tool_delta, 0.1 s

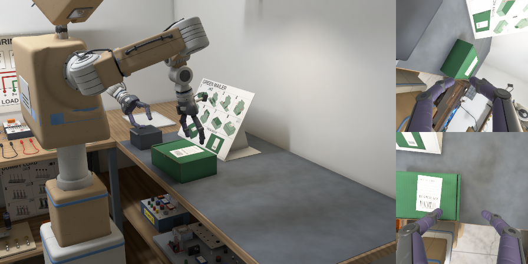R -25 488 1469, 17 98 11, 54 0 -84, 76, tips 0 -46 146, 0 46 146. L -231 511 1763, 64 51 -58, 62 -78 0, 28, tips 0 23 146, 0 -22 147. Base. Camera 659, -1 30 95, 100 2 0

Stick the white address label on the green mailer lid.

R506536485499500500500t500500500i500500500 L501500499500500500499t500500500i500500500 B500500500
